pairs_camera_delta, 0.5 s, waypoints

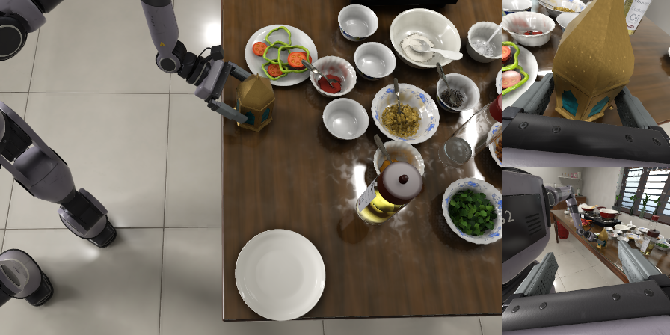R -456 225 623, 47 -78 42, 87 35 -34, 94. L -9 -163 1146, 83 44 33, -31 87 -37, 94. Camera 1825, 6 -37 -93

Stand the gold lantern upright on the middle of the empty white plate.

R: position x=+0 y=+0 z=+0 | L: position x=+16 y=+6 z=-1 rotation rx=+0.1 ry=+0.0 rz=+0.0
